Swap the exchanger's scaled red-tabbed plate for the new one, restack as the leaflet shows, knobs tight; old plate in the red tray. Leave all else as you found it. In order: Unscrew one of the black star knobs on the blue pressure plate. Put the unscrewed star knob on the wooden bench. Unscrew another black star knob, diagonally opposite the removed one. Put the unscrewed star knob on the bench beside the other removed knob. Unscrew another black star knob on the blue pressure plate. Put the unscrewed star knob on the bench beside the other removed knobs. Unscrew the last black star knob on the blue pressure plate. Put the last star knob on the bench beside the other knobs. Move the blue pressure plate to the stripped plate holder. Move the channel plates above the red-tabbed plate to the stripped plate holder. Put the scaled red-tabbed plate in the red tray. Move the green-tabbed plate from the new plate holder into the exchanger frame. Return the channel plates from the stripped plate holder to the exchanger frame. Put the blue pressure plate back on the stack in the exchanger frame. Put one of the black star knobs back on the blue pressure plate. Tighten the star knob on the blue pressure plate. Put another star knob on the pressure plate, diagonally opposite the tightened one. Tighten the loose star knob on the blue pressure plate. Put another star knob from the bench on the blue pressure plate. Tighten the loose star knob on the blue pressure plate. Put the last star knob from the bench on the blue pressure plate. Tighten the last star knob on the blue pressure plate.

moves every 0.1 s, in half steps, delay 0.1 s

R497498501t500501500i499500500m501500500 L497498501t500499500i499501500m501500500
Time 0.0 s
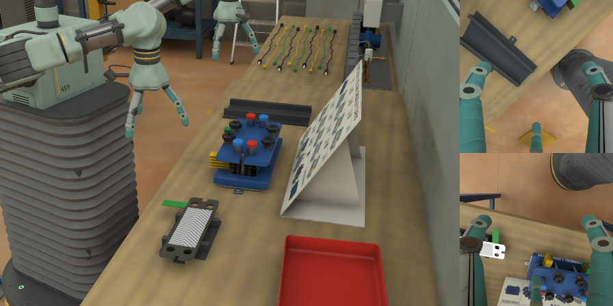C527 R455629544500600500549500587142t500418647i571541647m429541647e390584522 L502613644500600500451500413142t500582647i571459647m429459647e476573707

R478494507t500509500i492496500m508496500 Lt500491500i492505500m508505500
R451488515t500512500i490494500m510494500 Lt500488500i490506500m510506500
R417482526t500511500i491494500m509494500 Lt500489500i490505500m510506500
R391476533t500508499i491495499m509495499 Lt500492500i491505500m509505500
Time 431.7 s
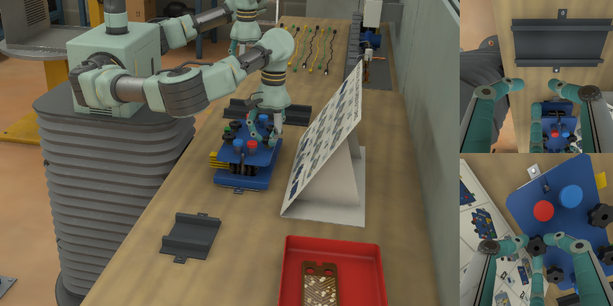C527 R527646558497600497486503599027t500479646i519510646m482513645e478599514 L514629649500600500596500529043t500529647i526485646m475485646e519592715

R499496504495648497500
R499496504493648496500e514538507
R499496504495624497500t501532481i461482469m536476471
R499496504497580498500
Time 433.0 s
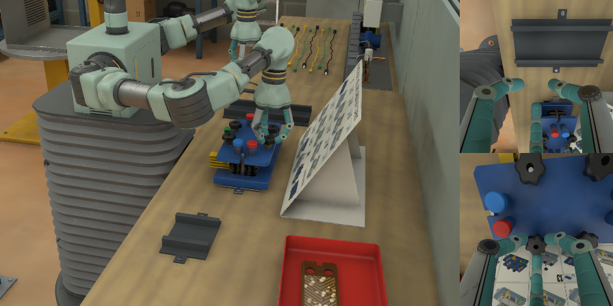C527 R528644558496600496567505574033t500475647i520512647m479513646e480603515 L515629649500600500596500529043t500529647i526485646m475485646e519593715

R499488502505382503500t500495500i505503500m496502500
R497496501506362506500t500495500
R497498501506354506500
R497498501506352506500i502501500
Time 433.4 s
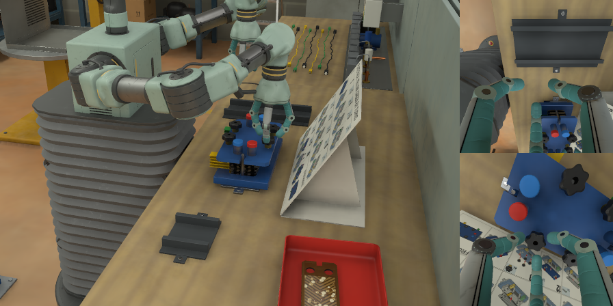C527 R528643558496600497503504600042t500471647i525514647m476515646e478598515 L514629649500600499596500529043t500529647i526485646m475485646e519593715

R497498501507352504500m499500500
R497496501507352504500
R497498501507352504500
R497496501507352504500
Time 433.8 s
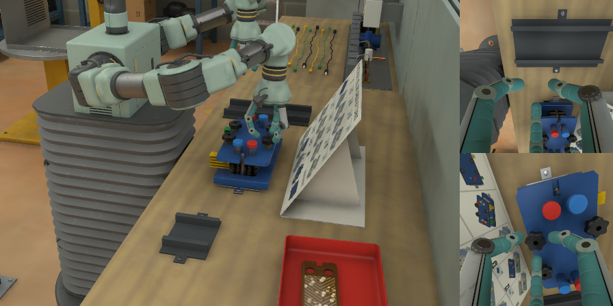C527 R528643558496600497428499569043t500470647i526515647m475515646e477593515 L514629649500600499596500529043t500529647i526485646m475485646e519593715

R497498501507352504500
R497496501507352504500
R498498499507352504500
R497498501507352504500
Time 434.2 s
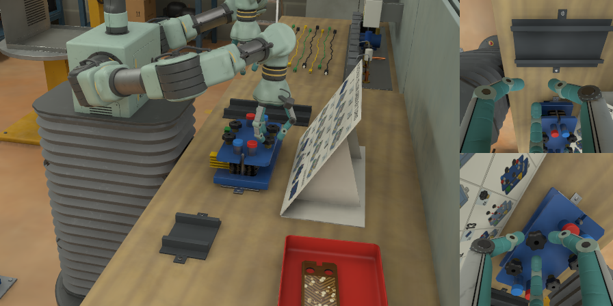C527 R528643559496600497400495493043t500470647i526515647m475515646e476589515 L514629649500600499596500529043t500529647i526485646m475485646e519593715

R498498499507352504500
R497496501505352503500
R497496501505350503500
R497496501507350504500
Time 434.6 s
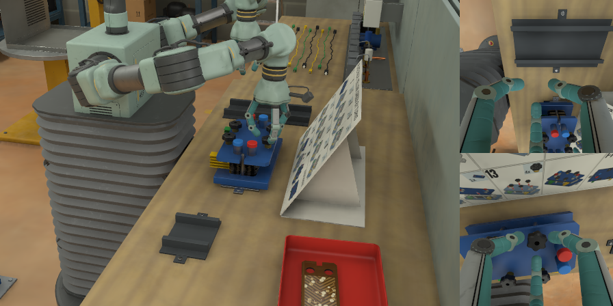C527 R528643558496600496438495422043t500470647i526515647m475515646e475586516 L514629649500600499596500529043t500529647i526485646m475485646e519593715

R497498501507352504500
R497498501507352504500
R499498502507352504500
R497502501506352506500
